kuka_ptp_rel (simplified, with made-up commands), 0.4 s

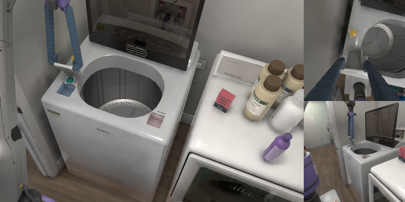R joints -11 32 90 2 67 11, 687 134 113, -15 0 -99, -2 -100 0, 81. Torso joints 100. Camera -91 -329 985, 61 5 -79, 20 -98 9

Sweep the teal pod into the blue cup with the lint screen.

PTP_REL {A1 -0.61, A2 -2.77, A3 5.81, A4 0.14, A5 -3.03, A6 0.46}
GRIP(71.6)
